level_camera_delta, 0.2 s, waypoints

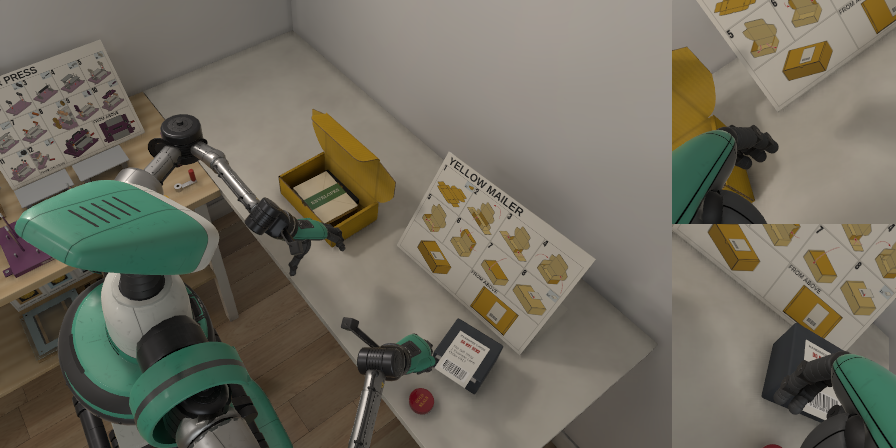R 138 1140 502, -1 100 0, 76 1 65, 55, tips 15 12 124, 24 82 126, 6 82 125, -10 40 66, -21 38 59. L -52 1129 767, 7 99 -14, -83 -2 -55, 96, tips 15 21 118, 21 -115 119, 4 -115 120, -13 -116 116, -28 -113 96. Base. Camera 2061, -1 79 61, 100 1 0

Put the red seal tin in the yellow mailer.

R516508485500517500528t500486500i500514500m500514500r500500500l500500500 L500500500t500500500i500500501m500500500r500499500l501499499
